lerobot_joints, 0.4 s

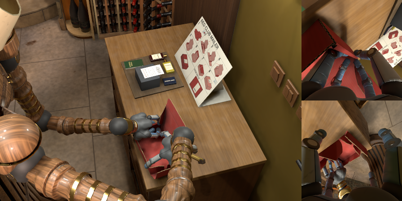R joints 53 95 -113 114 95 -52 -121, 605 -186 980, 1 29 -96, -100 5 0, 195, tips 0 -109 179, 112 0 178, 0 110 179, -112 0 178. L joints 71 6 -109 113 -33 -83 -44, 636 72 864, 70 24 -67, -24 97 9, 24, tips 0 22 179, 23 0 180, 0 -21 179, -25 -3 181. Torso joints 412. Base. Camera 224 -901 2329, 24 59 -77, 93 -38 0
{"right_j1.pos": 53.0, "right_j2.pos": 95.5, "right_j3.pos": -113.0, "right_j4.pos": 113.8, "right_j5.pos": 95.1, "right_j6.pos": -52.0, "right_j7.pos": -121.3, "right_grip.pos": 100, "right_thumb_x.pos": 0.0, "right_thumb_y.pos": -108.6, "right_thumb_z.pos": 179.1, "right_index_x.pos": 112.1, "right_index_y.pos": 0.2, "right_index_z.pos": 177.9, "right_middle_x.pos": 0.3, "right_middle_y.pos": 110.1, "right_middle_z.pos": 178.8, "right_ring_x.pos": -112.2, "right_ring_y.pos": 0.0, "right_ring_z.pos": 178.0, "left_j1.pos": 71.3, "left_j2.pos": 5.7, "left_j3.pos": -108.5, "left_j4.pos": 113.2, "left_j5.pos": -33.3, "left_j6.pos": -83.1, "left_j7.pos": -44.3, "left_grip.pos": 12, "left_thumb_x.pos": 0.0, "left_thumb_y.pos": 22.2, "left_thumb_z.pos": 179.5, "left_index_x.pos": 23.2, "left_index_y.pos": -0.5, "left_index_z.pos": 180.0, "left_middle_x.pos": -0.3, "left_middle_y.pos": -21.0, "left_middle_z.pos": 179.0, "left_ring_x.pos": -24.7, "left_ring_y.pos": -3.0, "left_ring_z.pos": 180.8, "t1.pos": 411.5, "forward.pos": 0.0, "left.pos": 0.0, "turn_left.pos": 0.0}

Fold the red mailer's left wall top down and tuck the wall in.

{"right_j1.pos": 53.2, "right_j2.pos": 95.3, "right_j3.pos": -112.8, "right_j4.pos": 113.6, "right_j5.pos": 95.5, "right_j6.pos": -52.1, "right_j7.pos": -120.6, "right_grip.pos": 100, "right_thumb_x.pos": 0.0, "right_thumb_y.pos": -106.4, "right_thumb_z.pos": 179.1, "right_index_x.pos": 106.6, "right_index_y.pos": 0.2, "right_index_z.pos": 178.5, "right_middle_x.pos": 0.3, "right_middle_y.pos": 106.3, "right_middle_z.pos": 178.8, "right_ring_x.pos": -106.4, "right_ring_y.pos": 0.0, "right_ring_z.pos": 178.8, "left_j1.pos": 71.6, "left_j2.pos": 3.1, "left_j3.pos": -106.0, "left_j4.pos": 111.7, "left_j5.pos": -32.6, "left_j6.pos": -82.7, "left_j7.pos": -47.2, "left_grip.pos": 4, "left_thumb_x.pos": 0.0, "left_thumb_y.pos": 0.2, "left_thumb_z.pos": 166.5, "left_index_x.pos": 27.7, "left_index_y.pos": 14.5, "left_index_z.pos": 180.9, "left_middle_x.pos": -0.4, "left_middle_y.pos": -21.0, "left_middle_z.pos": 179.0, "left_ring_x.pos": 2.7, "left_ring_y.pos": 8.1, "left_ring_z.pos": 165.7, "t1.pos": 410.2, "forward.pos": 0.0, "left.pos": -0.1, "turn_left.pos": 0.0}
